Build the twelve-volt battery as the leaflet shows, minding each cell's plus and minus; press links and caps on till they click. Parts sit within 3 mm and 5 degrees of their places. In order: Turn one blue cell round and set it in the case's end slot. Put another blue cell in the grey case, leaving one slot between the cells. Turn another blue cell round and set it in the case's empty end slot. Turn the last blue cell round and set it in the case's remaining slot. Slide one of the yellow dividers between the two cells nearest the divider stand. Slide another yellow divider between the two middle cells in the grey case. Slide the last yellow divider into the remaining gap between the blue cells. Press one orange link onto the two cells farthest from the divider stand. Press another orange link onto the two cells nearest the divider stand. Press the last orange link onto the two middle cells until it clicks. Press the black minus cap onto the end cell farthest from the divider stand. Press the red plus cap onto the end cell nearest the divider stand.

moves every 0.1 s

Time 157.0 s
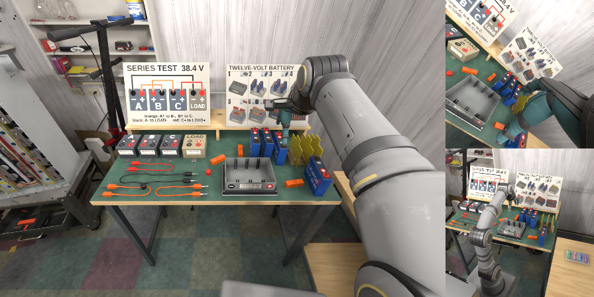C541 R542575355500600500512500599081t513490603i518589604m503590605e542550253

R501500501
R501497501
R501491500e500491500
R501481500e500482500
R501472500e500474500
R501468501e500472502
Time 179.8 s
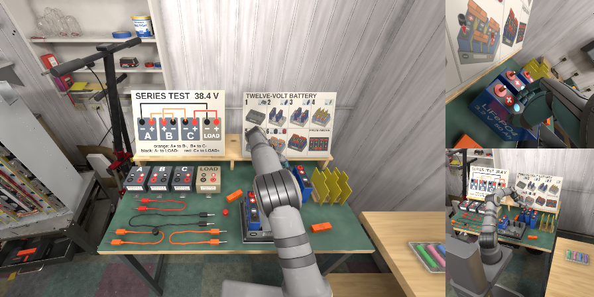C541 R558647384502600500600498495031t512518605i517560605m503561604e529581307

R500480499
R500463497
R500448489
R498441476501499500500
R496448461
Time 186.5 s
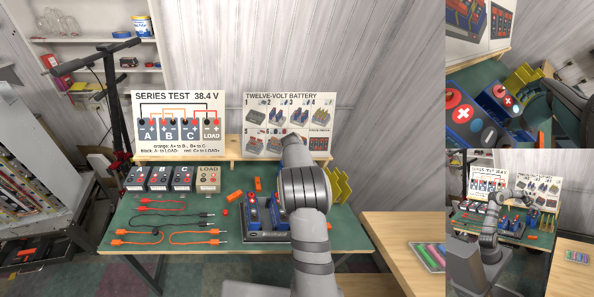C541 R587647376500600500600500501046t513510605i518568606m504568605e539572302

R500505500
hold
hold
Rt500503500i499497500m499497500
Rt500508500i499492500m499492500
Rt500512500i500488500m500488500
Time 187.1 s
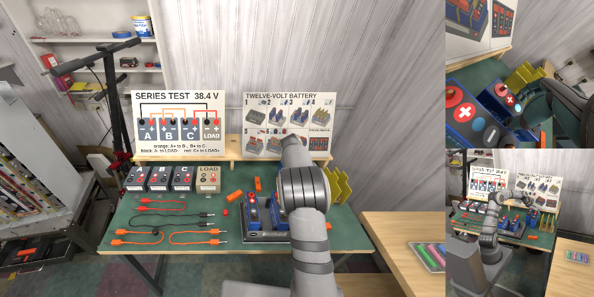C541 R586648376499600500600501501038t513513605i518564606m503564605e538573303

Rt500512500i500488500m500488500
Rt500502499i500500499m500502500
Rt501513497i499496498m500501499
Rt502524493i499490496m500497497
Rt502527492i500486496m500494497
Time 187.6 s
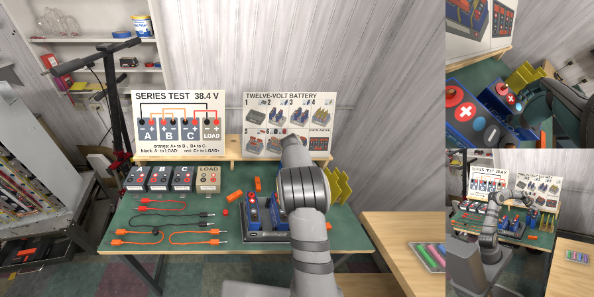C541 R586648376499600500600501501031t513517604i517561605m503561605e538573302

Rt502527491i500483495m500490497
R501498500t502526492i500481495
R501496500
R501489500i499482495
R501481500
R500465500
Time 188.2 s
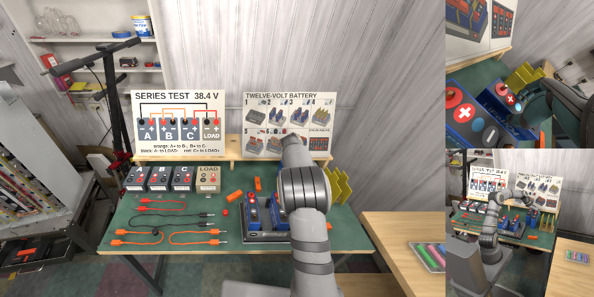C541 R586647375499600500600501501030t513517605i518560605m503560605e538572302

R500450499
R500436499
R500432498500499500500
R499435496500493500500
R497444494500484500500
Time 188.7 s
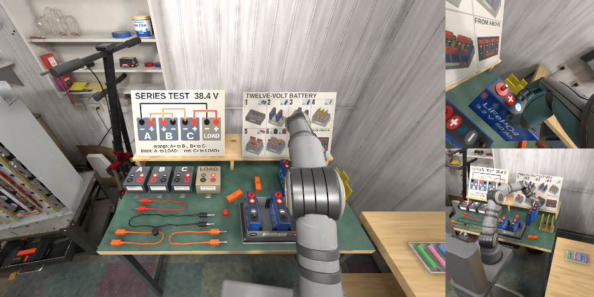C541 R586624375500600500600500503030t513517605i517560605m503560605e540567296

R495457489500474500500
R493470485500466500500
R491481482500462500500
R490488481500460500500
R489491482500460500500
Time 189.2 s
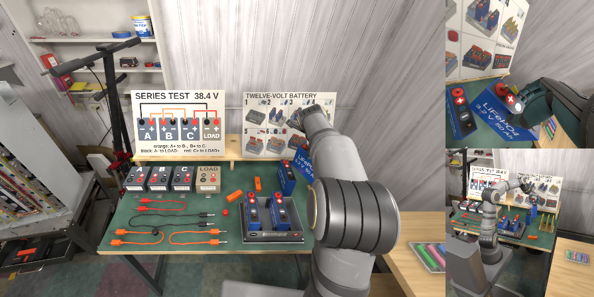C541 R583612370500600500588500547030t513517605i517560605m503560605e542556279

R490493482500460500500
R490494483501460500500
R491495483501460500500
R491495484500459500500
R492495484500459500500
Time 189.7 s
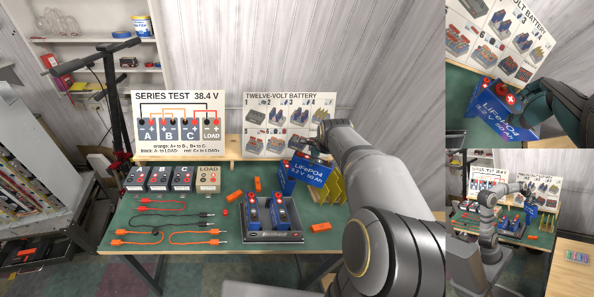C541 R579612363500600500548500588030t513517605i517560605m503560605e545551265

R492496485500459500500
R492496485500459500500
R492496485500459500500
R492496485500459500500
R492496485500459500500
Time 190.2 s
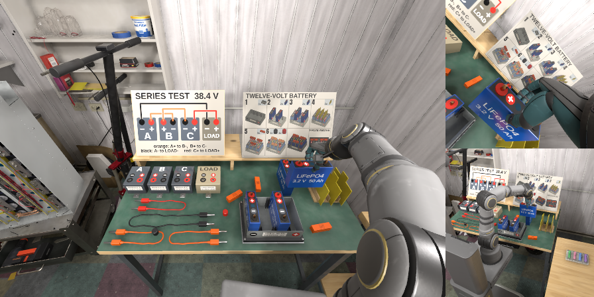C541 R575611356500600500491500600030t513517605i517560605m503560605e547551261

R491497485500459500500
R491497485500459500500
R491498484500459500500
R491498484500460500500
R491499484500460500500
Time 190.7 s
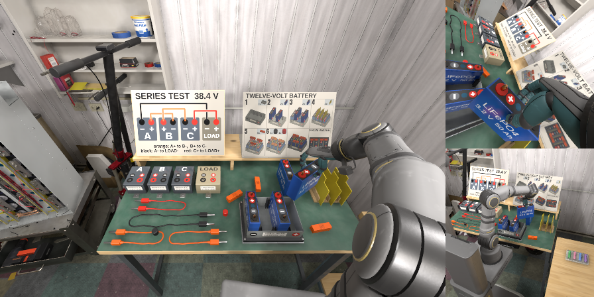C541 R571611350500600500438500578030t513517605i517560605m503560605e549552267

R490500483500459500500
R490502482500459500500
R489504481500459500500
R490507481500460500500
R489513482499462500500
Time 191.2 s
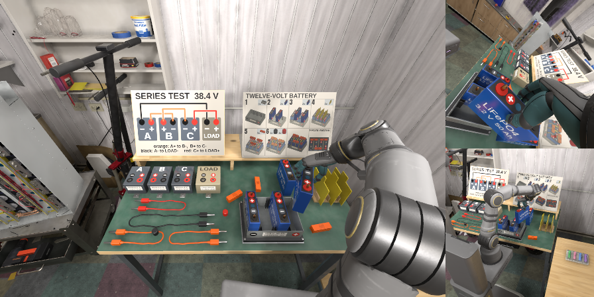C541 R567614343500600501405500530030t513517605i517560605m503560605e551554273

R491520484499467500500
R494525488499477500500
R496528493
R499526497
R500522499
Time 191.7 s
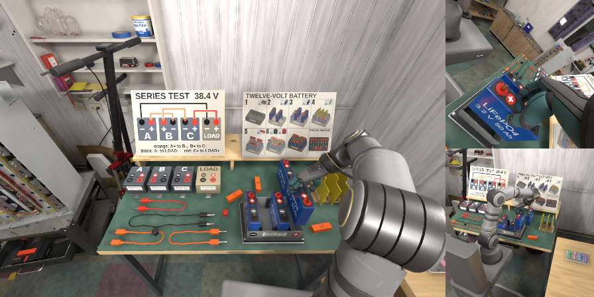C541 R564625338500600500400500499030t513517605i517560605m503560605e551556278

R500513500
hold
hold
hold
R500500499
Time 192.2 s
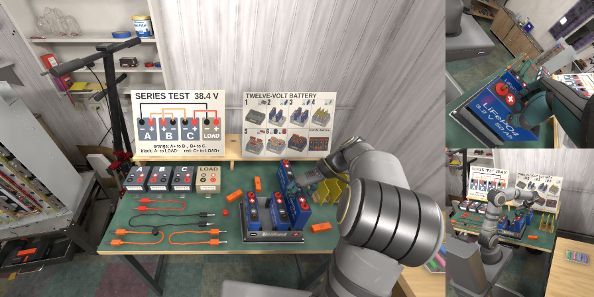C541 R564629338500600500400500499030t513517605i517560605m503560605e552556279

R499504499
R499508500501499500500t501527491
R499511500
R500515500
R501519499500500500500
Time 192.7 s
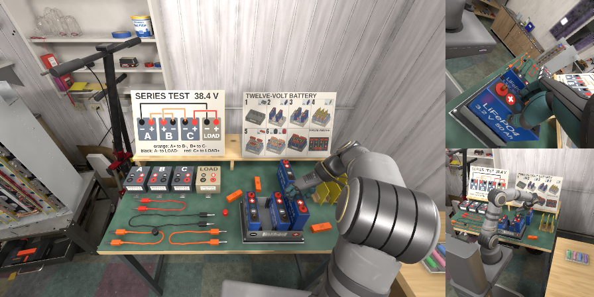C541 R564633338500600501400500499030t513517605i517560605m503560605e552557280

R501522500
R501521499
R501517499
R500512499
R500506499
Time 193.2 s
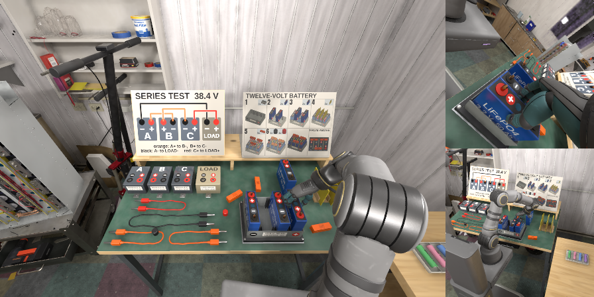C541 R564643338500600500400500499030t513517605i517560605m503560605e553559284

hold
hold
hold
R500499500t501514497i500491498m501495499
Rt501500500i500499500m500499500
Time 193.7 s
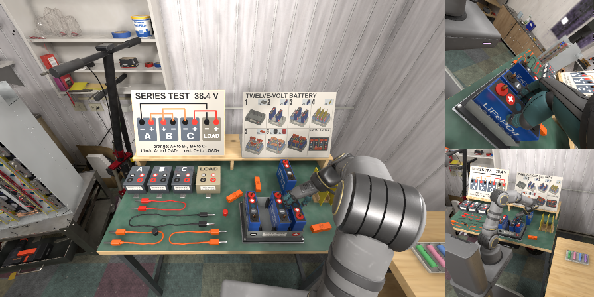C541 R564644338500600501400500499031t513517605i517560605m503560605e553559284

Rt500499500i500501500m500501500
Rt500499500i500502500m500502500
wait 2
Rm500502500
Ri500499500
hold
Rt500502499
hold
Rm499502500
Rm500501500
Rt500505500i500497500m500499500
Rt500507499i500496499
R500496501t500502500i500501500m501502500
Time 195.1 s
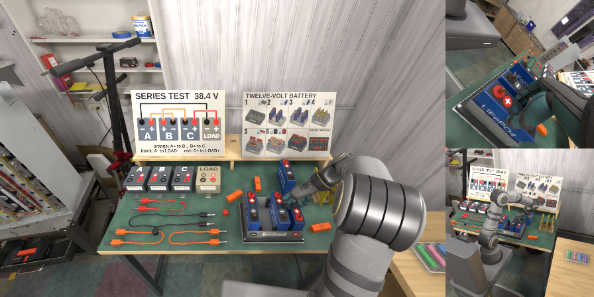C541 R564644338500600501400500499034t513515604i517561605m503562605e553559284

R500492502500501500500t500494500i500509500m500510500
R501486504500507500500t500488500i500515500m500514500
R501483507500514500500t500487500i500514500m500512500
R503481513500525500500t500491500
R504482518500533500500
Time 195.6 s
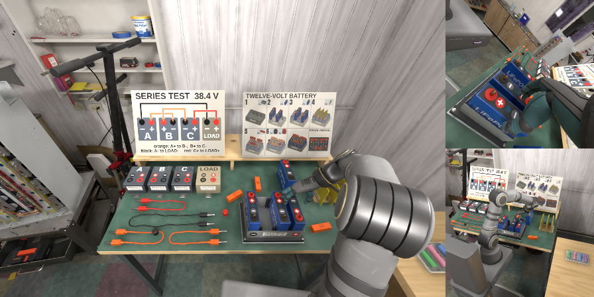C541 R565639340500600501401500512059t513504604i518575605m503575605e553557282

R504486522500540500500
R504490523500542500500
R504493523500543500500
R504495522500544500500
R504497521500544500500
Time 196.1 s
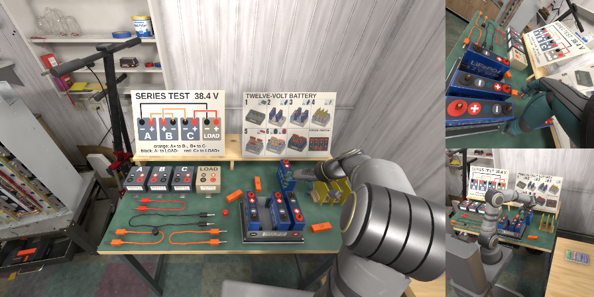C541 R566634350501600500425501566062t512502604i518576605m503576605e550554275

R504498520501544500500
R504499520501543500500
R503499520501543500500
R503500519500544500500
R503500519500544500500
